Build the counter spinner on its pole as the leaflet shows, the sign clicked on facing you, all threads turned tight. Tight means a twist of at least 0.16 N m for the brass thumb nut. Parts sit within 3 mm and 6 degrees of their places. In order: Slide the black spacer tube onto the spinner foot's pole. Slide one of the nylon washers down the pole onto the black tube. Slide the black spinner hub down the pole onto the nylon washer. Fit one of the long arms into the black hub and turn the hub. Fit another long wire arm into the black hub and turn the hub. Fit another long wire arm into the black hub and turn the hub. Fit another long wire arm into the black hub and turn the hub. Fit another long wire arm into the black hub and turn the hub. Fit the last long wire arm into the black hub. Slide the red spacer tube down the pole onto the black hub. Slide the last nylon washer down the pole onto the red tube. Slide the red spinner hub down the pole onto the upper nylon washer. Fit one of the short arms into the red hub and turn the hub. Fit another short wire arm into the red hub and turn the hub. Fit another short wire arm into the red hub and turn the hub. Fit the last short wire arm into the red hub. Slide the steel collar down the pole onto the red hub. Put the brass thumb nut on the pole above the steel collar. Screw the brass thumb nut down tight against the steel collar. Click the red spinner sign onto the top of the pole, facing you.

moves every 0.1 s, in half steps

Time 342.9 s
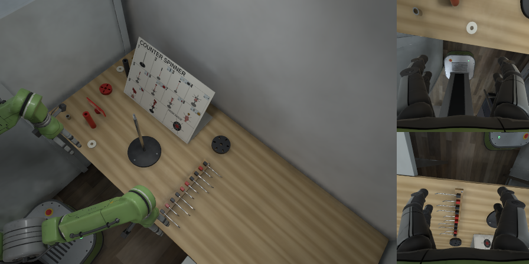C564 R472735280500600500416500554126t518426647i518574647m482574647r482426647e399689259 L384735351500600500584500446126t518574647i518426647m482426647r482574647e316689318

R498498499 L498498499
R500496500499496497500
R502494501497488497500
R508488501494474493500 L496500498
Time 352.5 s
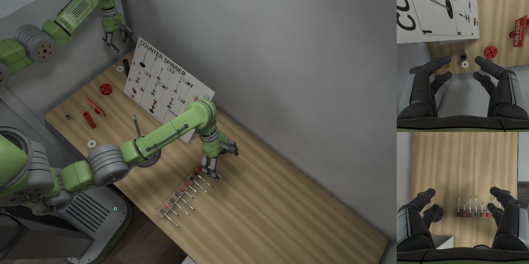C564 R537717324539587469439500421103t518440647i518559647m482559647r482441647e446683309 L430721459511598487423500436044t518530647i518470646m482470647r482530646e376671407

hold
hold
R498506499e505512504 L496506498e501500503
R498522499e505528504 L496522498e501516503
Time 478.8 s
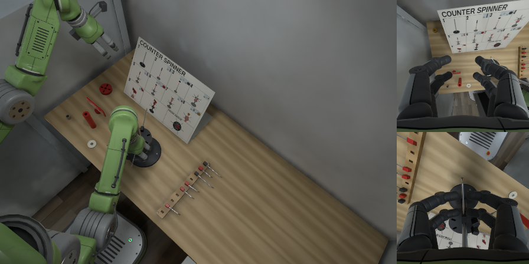C564 R456730334498600495402499517012t518486631i518514631m482514631r482486631e442691265 L432672411525594523567500426044t518530647i518470646m482470646r482530646e382656342

R517470494502492501500
R539488490502484501500
R560510486503474499500
R579532480503466499500
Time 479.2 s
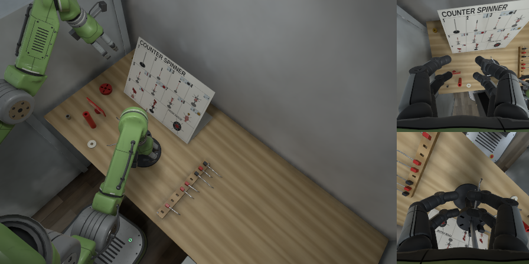C564 R466730332499600497400499503013t518486631i518514631m482514631r482486631e443689264 L432672411525594523567500426044t518530647i518470646m482470646r482530646e382656342

R593546479504462500500
R598552477505460498500
R598552477506458496500
R598550477506458496500
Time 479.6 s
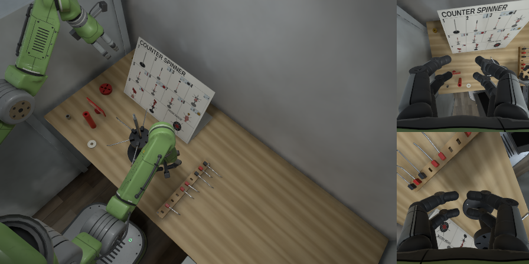C564 R487741328499600500404499473013t518486631i518514631m482514631r482486631e447693263 L432672411525594523567500426044t518530647i518470646m482470646r482530646e382656342

R598550477506460496500
R598552477504460495500
R598552477505458493500
R598552477505458493500
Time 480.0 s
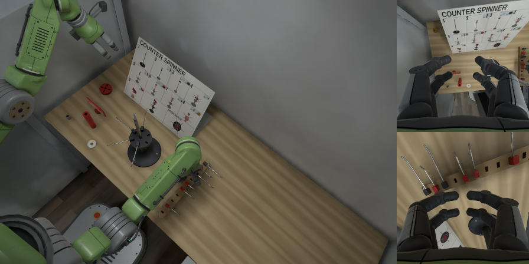C564 R508752324501600502416502445013t518486631i518514631m482514631r482486631e454695265 L432672411525594523567500426044t518530647i518470646m482470646r482530646e382656342

R595550478505460493500
R586544479505464493500
R574538483504468495500
R550526488502478494500
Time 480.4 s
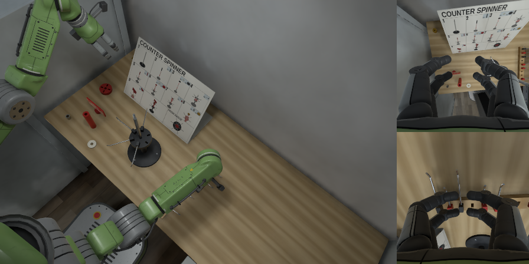C564 R525762320502600505433505426013t518486631i518514631m482514631r482486631e463695268 L433672411525594523567500426044t518530647i518470646m482470646r482530646e382656342

R531514493502486494500
R512506496
hold
hold
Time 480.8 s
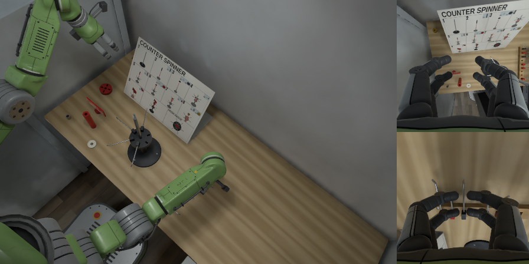C564 R528763320504600506436507424013t518486631i518514631m482514631r482486631e465695268 L432672411525594523567500426044t518530647i518470646m482470646r482530646e382656342

hold
hold
hold
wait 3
R498502499501500503500
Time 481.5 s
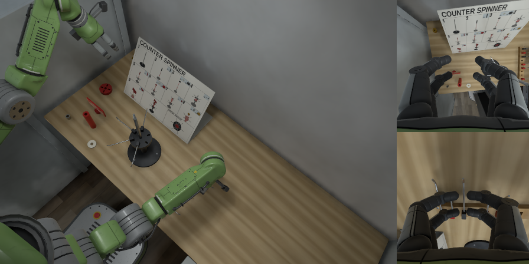C564 R528763320504600506436507424013t518486631i518514631m482514631r482486631e465695268 L432672411525594523567500426044t518530647i518470646m482470646r482530646e382656342

R498510499
R498518499503500503500
R498524499505502504500
R501526498
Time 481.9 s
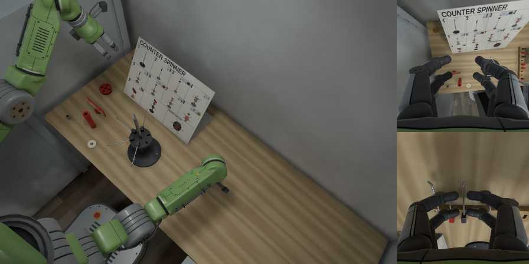C564 R528768320500600508435507424013t518486631i518514631m482514631r482486631e466695268 L433672411525594523567500426044t518530647i518470646m482470646r482530646e382656342

R499524497
R498516499
R496510498
hold
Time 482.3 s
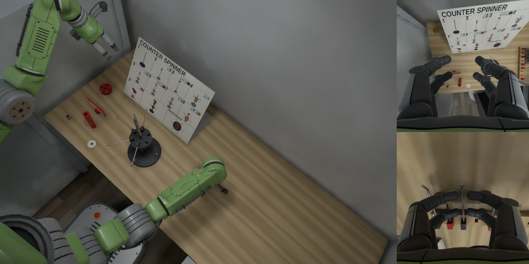C564 R528771320501600509435507424013t518486631i518514631m482514631r482486631e467696268 L433672411525594523567500426044t518530647i518470646m482470646r482530646e382656342

R498500499
hold
hold
Rt500504500i500497500m500496500r500503500
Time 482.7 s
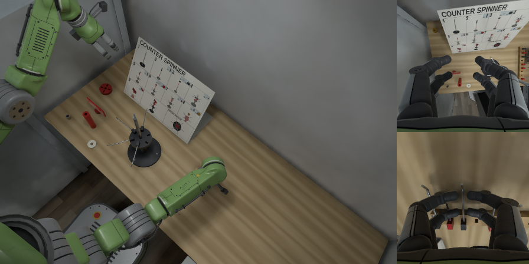C564 R528771320501600509435507424013t518486631i518514631m482514631r482486631e467696268 L433672411525594523567500426044t518530647i518470646m482470646r482530646e382656342

Rt500506499i500495500m500494499r500505500
hold
Rt500504500i500495500m500494500r500505500
Rt500503500i500495500m500495500r500505500
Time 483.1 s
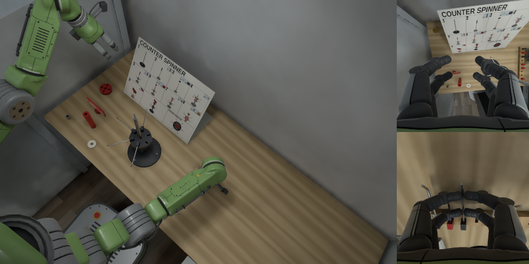C564 R528771320501600509435507424002t518492630i518510631m482508631r482490631e467696268 L433672411525594523567500426044t518530647i518470646m482470646r482530646e382656342

Rt500503500i500495500r500505500
Rt500501498i500497498m500497497r500503498
Rt500502498i500496497m500494496r500504497
Rr500504496
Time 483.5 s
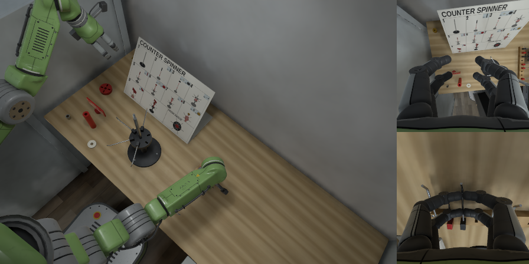C564 R528771320501600509435507424000t518492630i518507630m482507630r482492630e467696268 L432672411525594523567500426044t518530647i518470646m482470646r482530646e382656342

Rt500502498
Rt500503498i500496497r500505497
Ri500495496m500493496r500506496
Rt500504497i500494496r500507496
R498498499m500492495r500508495
R498492499t500505497i500492495m500491495r500509495
R498482499
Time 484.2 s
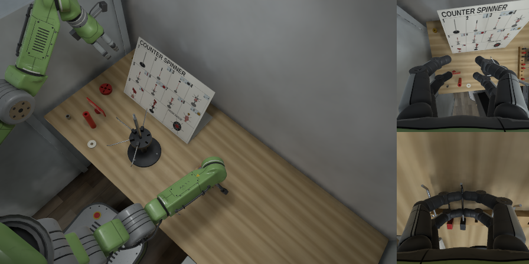C564 R528771320501600509435507424000t518492630i518507630m482507630r482492630e467696268 L433672411525594523567500426044t518530647i518470646m482470646r482530646e382656342

R498466499t500506496i500491494m500489494r500510494
R498454499
R498454499t500507495i500489493m500488492r500512492
R496464498m500487492r500513492
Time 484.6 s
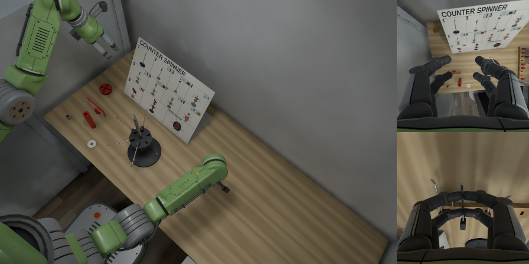C564 R528763320501600509435507424000t518492630i518507630m482507630r482492630e466695268 L432672411525594523567500426044t518530647i518470646m482470646r482530646e382656342

R498478499t500508495i500488492
Rt500507495i500489493m500488492r500512492
hold
hold
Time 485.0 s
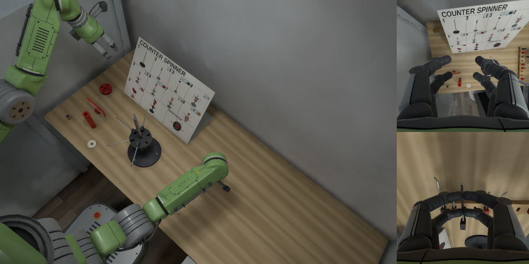C564 R528760320501600509435507424000t518492630i518507630m482507630r482492630e466694268 L432672411525594523567500426044t518530647i518470646m482470646r482530646e382656342

R488490502
R474482507502500501500
R452468513503498499500
R434454518503498499500
